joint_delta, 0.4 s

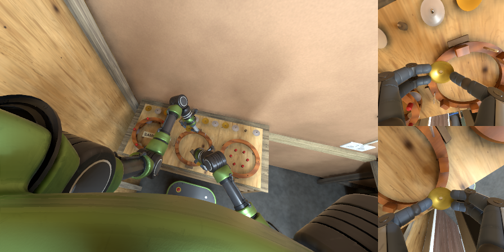R joints -42 -21 112 13 -53 160, 299 4 79, 0 0 -100, -53 -85 0, 31, tips 0 -24 129, 12 24 130, -12 24 130. L joints -5 9 82 39 -103 75, 491 114 78, 0 0 -100, -42 -91 0, 31, tips 0 24 129, 12 -24 130, -12 -24 130. Torso joints 816. Base. Camera 93 15 941, 43 11 -90, 24 -97 0

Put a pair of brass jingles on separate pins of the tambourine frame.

R500503487502510497496t500502499i500498499m500498500 L501500490499508493496t500498499i500502499m500502499 B500500500
